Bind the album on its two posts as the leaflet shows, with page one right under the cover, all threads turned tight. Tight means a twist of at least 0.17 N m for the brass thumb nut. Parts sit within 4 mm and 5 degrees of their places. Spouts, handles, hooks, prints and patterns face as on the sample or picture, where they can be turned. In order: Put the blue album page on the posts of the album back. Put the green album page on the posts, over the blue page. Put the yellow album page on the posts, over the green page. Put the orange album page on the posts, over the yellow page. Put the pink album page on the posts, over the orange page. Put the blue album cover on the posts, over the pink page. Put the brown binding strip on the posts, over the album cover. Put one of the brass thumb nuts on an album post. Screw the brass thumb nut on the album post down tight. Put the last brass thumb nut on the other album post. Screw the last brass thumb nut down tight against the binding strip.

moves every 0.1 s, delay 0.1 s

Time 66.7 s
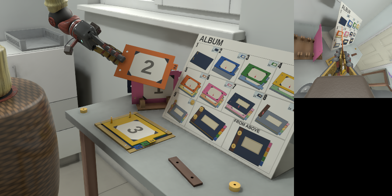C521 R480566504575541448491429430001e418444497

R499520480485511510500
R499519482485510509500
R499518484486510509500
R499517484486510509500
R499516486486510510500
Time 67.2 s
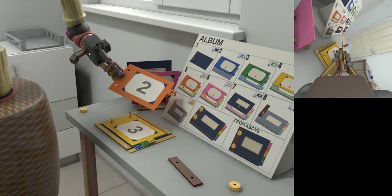C521 R480577496556536425493412453001e428458508

R498515489486510510500
R498515491486510509500
R499515492486510509500
R499513494487509508500
R499512495489507507500
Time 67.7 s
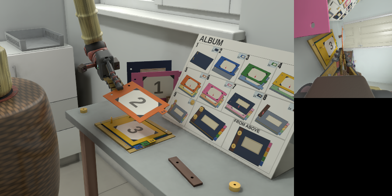C521 R479586491535522409503403478001e439476517

R499509496492505505500
R499507497495504503500
R499503498
hold
R500498499500500500500
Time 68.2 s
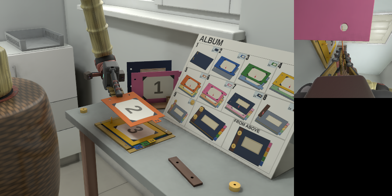C521 R479590490526514405508401488001e443484519

hold
R500501498
R501510496500500501500
R502519493
R503522493501500501500
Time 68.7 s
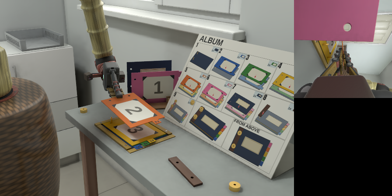C521 R479593489526514404509401488001e444488520

R502521494
R500516496
R499512498
R500508500502500500500
R500505500504500500500
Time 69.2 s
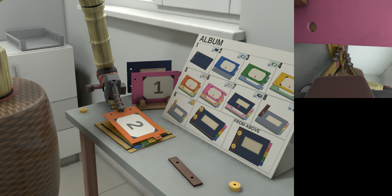C521 R480602488526515405509401487001e446494521

R498503501504500500500
R497501502504500501500
R497501502
R498500502504501501510
R498500502503501501507
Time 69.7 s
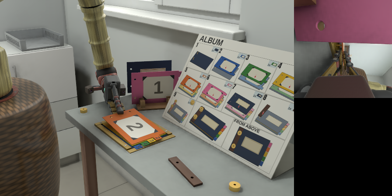C521 R479604488526517405509402485001e445494521

hold
hold
hold
R500499499502500500500
R500499498501500500500
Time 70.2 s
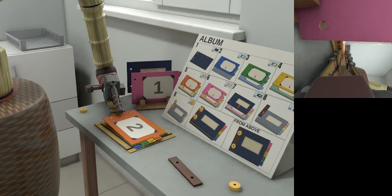C521 R479604489526519405509402483012e445493521

R499496501497500500500
R496494506494500500500
R492494511
R490496513
R492496509
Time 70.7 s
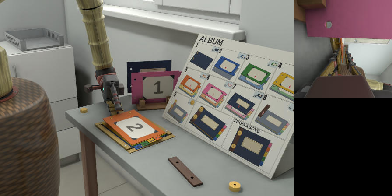C521 R477603493526514404509401488013e442495524

R497496502
R501497497
R503498495
R503500495
R502500496
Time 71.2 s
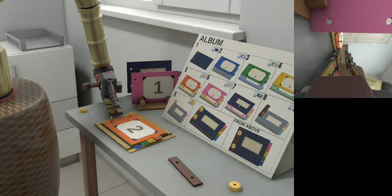C521 R476602494526514404509401488013e442495524

R501500497
R500500498
hold
R500499498
hold
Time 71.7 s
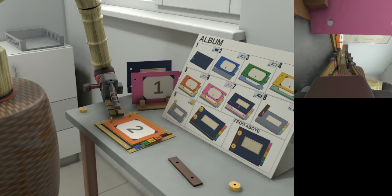C521 R476603493526514404509401488013e442495523

hold
R498493500503498498500
R497487501507496496500
R496483502512493494500
R495483503514492493500
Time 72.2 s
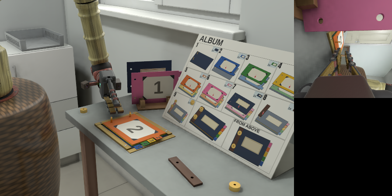C521 R476599494532522408505402479013e438487522

R496484506516492492500
R497485507516492492500
R499484507516492492500
R499484508516492492500
R499484508517493492500
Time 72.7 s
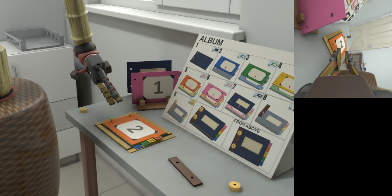C521 R474592497550540423497412452013e428466514

R499485509517493492500
R499484509516492492500
R500484509516492492500
R500484509516492492500
R500485508516493491500
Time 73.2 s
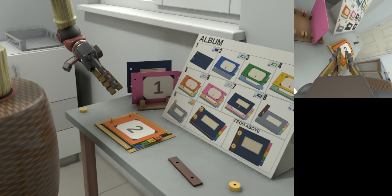C521 R474584503566552445494431428013e419451503

R500485509517493491500
R500485510517492492500
R500486510516492492500
R500486509516492492500
R501487509516492492500
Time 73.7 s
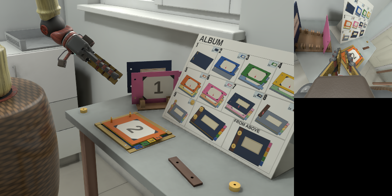C521 R474577508580553471497456410013e412442492

R501487509517492492500
R501489509516492492500
R502490509516492492500
R504492508516492491500
R506494508516492491500
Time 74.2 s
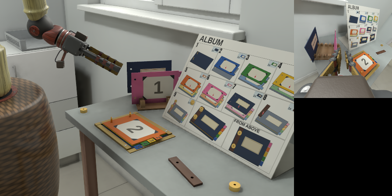C521 R475572513589545498506484401013e409441485

R507498508514493493500
R507500506512494494500
R507502504510495495500
R506504501507496496500
hold
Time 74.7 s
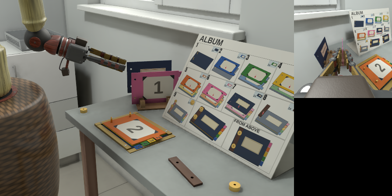C521 R479573517593534516516503401013e410448485

hold
hold
hold
R501509499
R503520500
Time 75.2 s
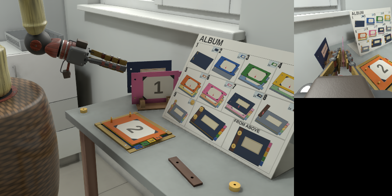C521 R479575517593534517516504401013e411449486

R507529501501500501500
R512530502
R515528501
R515524502500500500487
R513518501
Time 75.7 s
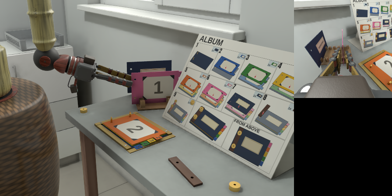C521 R485590519593534516516504401013e418463495

R509512500
R504506499
R501501499
hold
hold
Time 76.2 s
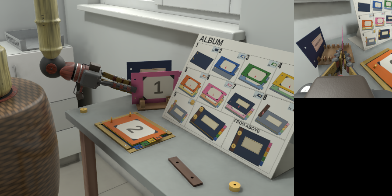C521 R488594519593534516516504401002e420467497

hold
hold
R500485498
R500471498
R500456498498501497500
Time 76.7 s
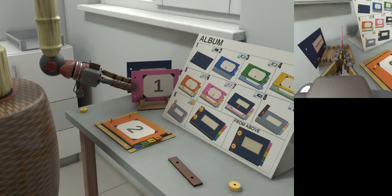C521 R488589519592534517516504401001e420461494

R500447498495502494500
R499442501491503493500
R497440504489505493500
R494442505486507494500
R491447505484508496500
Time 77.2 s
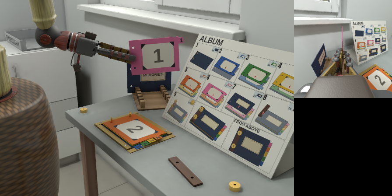C521 R486560520596527506510487401001e412443484

R489461500483510501500
R488475495484511505500
R490491489485511507500
R493503485485511508500
R495511482485511509500
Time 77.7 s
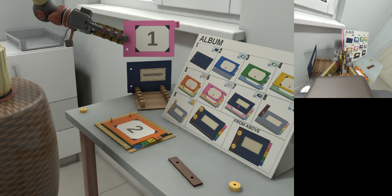C521 R481550517592533480495460409001e409435483

R496515481485511510500
R497516481486510510500
R497517482486510510500
R497517482486510510500
R498518483485510510500
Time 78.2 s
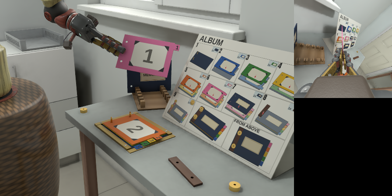C521 R480559508580540454489436424001e414439492

R498519483486510510500
R499519483486510510500
R499520483486510510500
R499520483486510510500
R499520484486510510500
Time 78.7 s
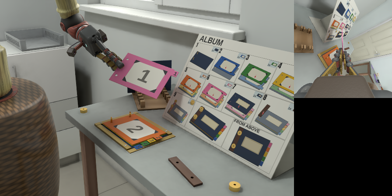C521 R479570500562538431490416446001e423450503

R499519484486510509500
R500519485486510509500
R500519486486510510500
R500519487486510510500
R500518488486510509500
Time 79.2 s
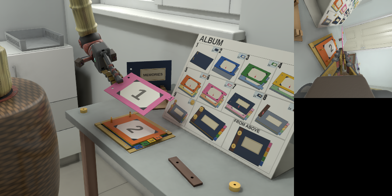C521 R479581493541526413499404471001e434468513

R500517490487509508500
R500516492490507507500
R499513494492505506500
R499509496495504504500
R499504498
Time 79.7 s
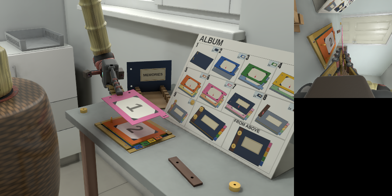C521 R479589490527514405508401488001e442483519

Re500510497
R500499499500500500500
hold
hold
R501509497
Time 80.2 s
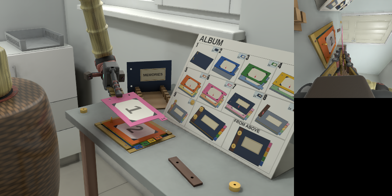C521 R479590490526513404508401489001e443485518

R502519494
R502523493500500501500
R502521494
R501517496
R499513498
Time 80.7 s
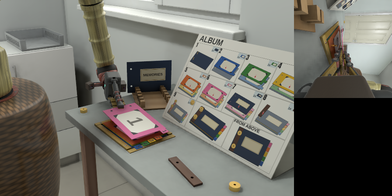C521 R480601488526513404509401489001e445494520

R499508499503500499500
R499505500506500499500
R498502502506500501500
R497501503
R498501502503500501500
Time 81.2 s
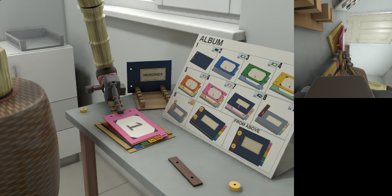C521 R479604488526517405508402485001e444494520

R498501502504501500510
R498501502504501500507
R498500502
hold
hold
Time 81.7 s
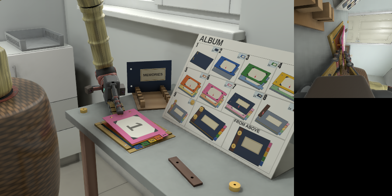C521 R479604489526519405508402483008e444494520

hold
R500498499500500501500
R499496502497500501500
R496494506495500500500
R492495510496500499500
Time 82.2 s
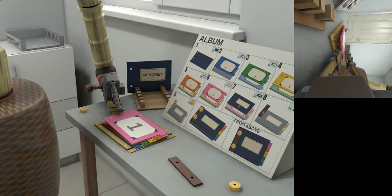C521 R478603491526516405509401486013e443495521

R490496512
R492496509499500500500
R497496503
R501497497
R503498495
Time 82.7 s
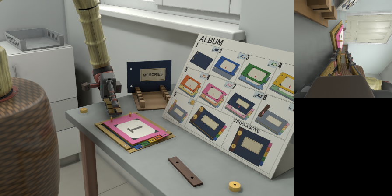C521 R475602494526514404508401488013e441496523

R503500495
R502500496
R501500497
R500500497
hold
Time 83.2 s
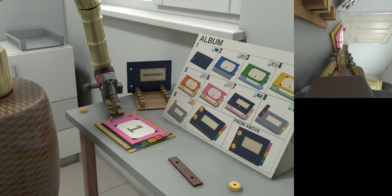C521 R476603493526514404508401488013e442496523

Re498504497
hold
hold
R499493501504498498500
R497488503508495496500
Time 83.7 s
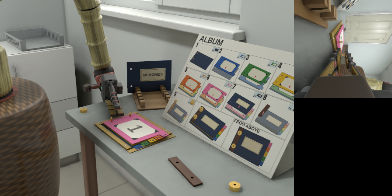C521 R476602493527515405507401487013e441495522

R495483508512493494500
R494483511514492493500
R495482515515492493500
R496483518515492493500
R497483520516492492500
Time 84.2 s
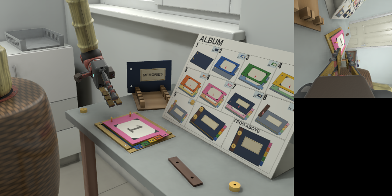C521 R474594500543533416499407463013e430475518

R497484521516492492500
R497484522516492492500
R497484522516492492500
R497484523517492492500
R498484523517492492500
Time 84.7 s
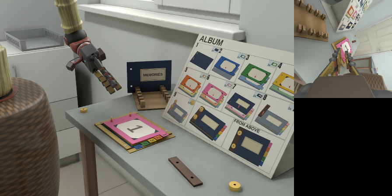C521 R472586512560547436494422437013e419460510

R498484523516492493500
R498484523516492493500
R498485524516492492500
R498485524516492492500
R498486523516492492500
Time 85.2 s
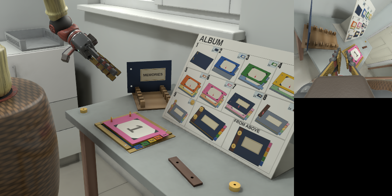C521 R471579525575553460496444417013e411450502

R499486523516492492500
R499487522516492492500
R499488522516491492500
R499489522516491492500
R500490520516492492500
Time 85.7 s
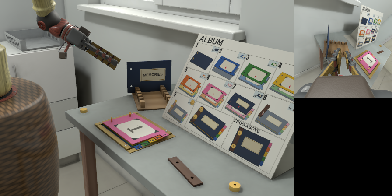C521 R471573537586549488503471404013e406447496

R502492519516492492500
R503494518516492492500
R504498514514493492500
R505500510512494493500
R505502507509495495500
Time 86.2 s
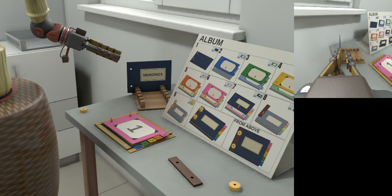C521 R472572546592537510513495401013e405451496

R504503504506496497500
R503502500
hold
R500498498501500500500
hold
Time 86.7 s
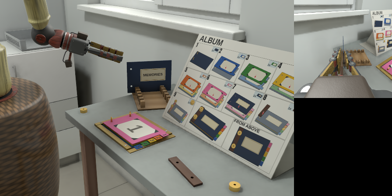C521 R473573548593534516516501401013e405453496

hold
R501508498
R503519498499500500500
R507528499
R512530501
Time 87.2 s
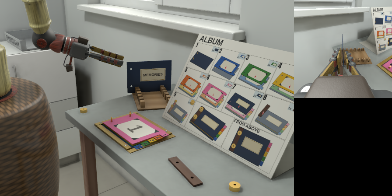C521 R475580548593534515516500401013e407459500

R515529500
R516524500500500500487
R513517500
R509512500
R504505499
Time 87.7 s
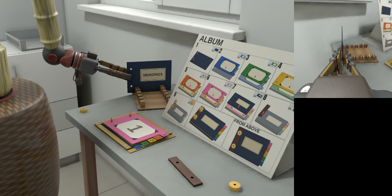C521 R482592549593534515516500401010e412469507

R501500499
hold
hold
hold
hold
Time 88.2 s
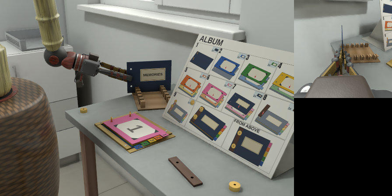C521 R482593549593534515516500401002e413470507

R500486499
R500473498
R499459496496503501500
R498455491491506501500
R496462486487508503500
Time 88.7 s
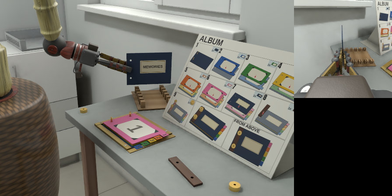C521 R482579547593536510513494401002e411457501

R495475481485509505500
R494485477484510506500
R493489474484510507500
R493493471483509507500
R493496469484509507500
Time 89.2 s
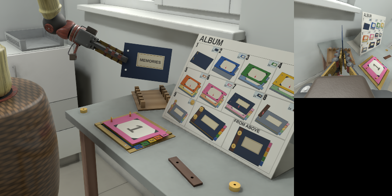C521 R479571535587546484500467405002e410447497

R493499468484509507500
R493501467484509507500
R495504467483509507500
R496506468483509507500
R498507469484509507500
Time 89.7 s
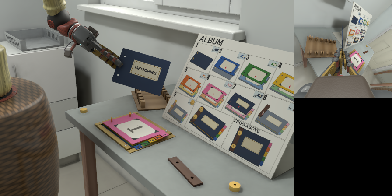C521 R476573519576549457492441419002e413447500

R499508470484509507500
R500509471484509508500
R501509472484509508500
R503509474485509508500
R503510475485509508500
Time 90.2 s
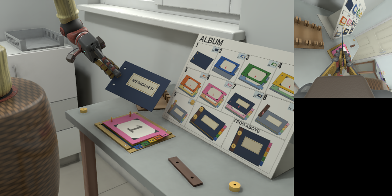C521 R476578505560543433491420441002e422455507

R503510476485509508500
R503509478485509508500
R503509481485508508500
R503509482485508508500
R502509484485508508500
